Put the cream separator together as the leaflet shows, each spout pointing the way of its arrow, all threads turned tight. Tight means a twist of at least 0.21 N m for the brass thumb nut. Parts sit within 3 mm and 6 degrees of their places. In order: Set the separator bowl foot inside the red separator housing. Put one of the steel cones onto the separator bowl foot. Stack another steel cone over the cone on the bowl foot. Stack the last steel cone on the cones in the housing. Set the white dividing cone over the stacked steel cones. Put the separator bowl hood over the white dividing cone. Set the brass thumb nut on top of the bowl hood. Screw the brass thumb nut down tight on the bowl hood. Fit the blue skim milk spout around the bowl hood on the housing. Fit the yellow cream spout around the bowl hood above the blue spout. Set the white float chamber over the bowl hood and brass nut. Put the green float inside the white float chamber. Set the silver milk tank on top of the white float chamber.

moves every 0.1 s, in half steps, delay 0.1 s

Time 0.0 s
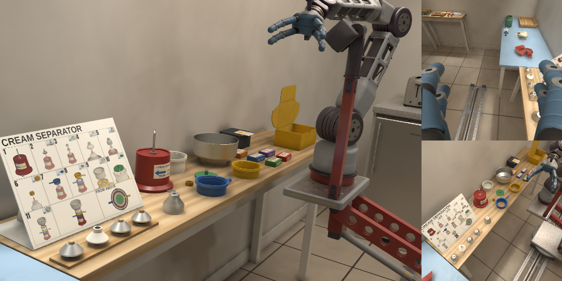C515 R562520613461540417409497542126t518426647i518574647m482574647r482426647e664501719

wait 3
R500502500e504490494
Re507482491
Re509478489
Re509478487
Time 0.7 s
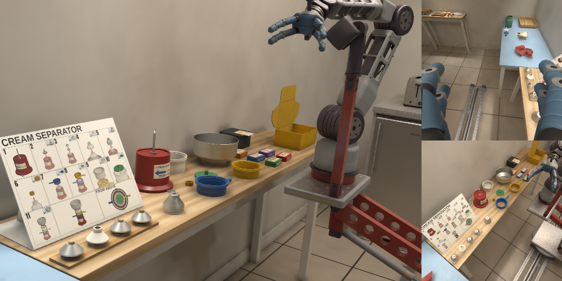C515 R562520613461540417409497542126t518426647i518574647m482574647r482426647e665500719

Re511472483
Re512468481
Re512464477
R498502500e512460473
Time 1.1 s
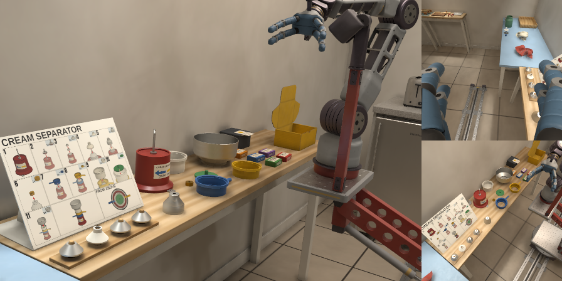C515 R562520613461540417409497542126t518426647i518574647m482574647r482426647e667494715

Re513454469
Re513450467
Re513448463
Re509446461
